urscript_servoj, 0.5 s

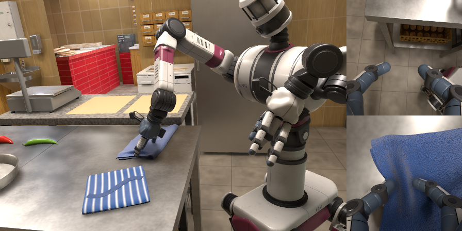R joints 140 15 31 104 92 57 36, 623 -239 -19, 32 -39 -86, -77 -64 0, 24, tips 0 -22 144, 23 102 129, 0 19 147, -23 98 133. L joints 151 71 59 124 108 60 -85, 526 243 151, 40 -41 -82, -71 -71 0, 39, tips 0 29 145, 23 -103 129, 0 -28 147, -23 -102 129. Torso joints 151. Camera 1024 667 446, -50 -80 -32, -83 55 -8
servoj([2.4514, 0.2695, 0.5405, 1.8216, 1.6054, 0.9928, 0.6202]) # right
rq_move(207) # right
set_thumb([0.000, -0.022, 0.144]) # right
set_index([0.023, 0.102, 0.129]) # right
set_middle([0.000, 0.019, 0.147]) # right
set_ring([-0.023, 0.098, 0.133]) # right
servoj([2.6405, 1.2457, 1.0292, 2.1653, 1.8820, 1.0516, -1.4807]) # left
rq_move(175) # left
set_thumb([0.000, 0.029, 0.145]) # left
set_index([0.023, -0.103, 0.129]) # left
set_middle([0.000, -0.028, 0.147]) # left
set_ring([-0.023, -0.102, 0.129]) # left
set_torso([0.151])

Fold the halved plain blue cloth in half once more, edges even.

servoj([2.4576, 0.2815, 0.5302, 1.8442, 1.5906, 0.9852, 0.6336]) # right
rq_move(255) # right
set_thumb([0.000, -0.015, 0.144]) # right
set_middle([0.000, 0.011, 0.147]) # right
set_ring([-0.023, 0.102, 0.129]) # right
servoj([2.6415, 1.2445, 1.0301, 2.1646, 1.8827, 1.0521, -1.4801]) # left
rq_move(176) # left
set_index([0.023, -0.102, 0.129]) # left
